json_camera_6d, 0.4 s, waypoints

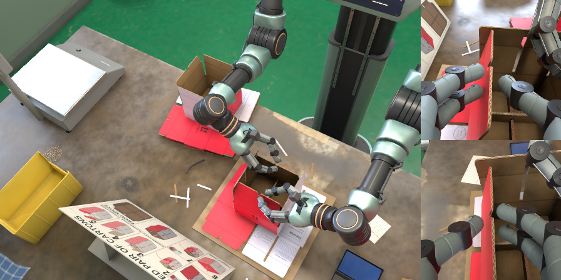R 173 64 1067, 75 61 25, -53 78 -33, 13, tips 0 -16 145, 12 14 147, -12 15 147. L 150 154 1018, -70 -16 70, 53 -76 36, 14, tips 0 16 145, 12 -14 147, -12 -15 147. Base. Camera 1151, -12 -51 -85
{"right": {"position": [0.173, 0.064, 1.067], "rotation": [0.399, -0.113, -0.910, -0.529, 0.782, -0.329], "gripper": 0.013, "thumb": [0.000, -0.016, 0.145], "index": [0.012, 0.014, 0.147], "middle": [-0.012, 0.015, 0.147]}, "left": {"position": [0.150, 0.154, 1.018], "rotation": [-0.479, -0.625, -0.616, 0.535, -0.764, 0.360], "gripper": 0.014, "thumb": [0.000, 0.016, 0.145], "index": [0.012, -0.014, 0.147], "middle": [-0.012, -0.015, 0.147]}, "base": [0.000, 0.000, 0.000]}

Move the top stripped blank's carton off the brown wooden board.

{"right": {"position": [0.173, 0.064, 1.067], "rotation": [0.399, -0.113, -0.910, -0.530, 0.782, -0.329], "gripper": 0.000, "thumb": [0.000, -0.008, 0.145], "index": [0.012, 0.004, 0.146], "middle": [-0.012, 0.007, 0.147]}, "left": {"position": [0.150, 0.154, 1.018], "rotation": [-0.479, -0.625, -0.616, 0.535, -0.764, 0.360], "gripper": 0.000, "thumb": [0.000, 0.008, 0.145], "index": [0.012, -0.005, 0.147], "middle": [-0.012, -0.008, 0.147]}, "base": [0.000, 0.000, 0.000]}
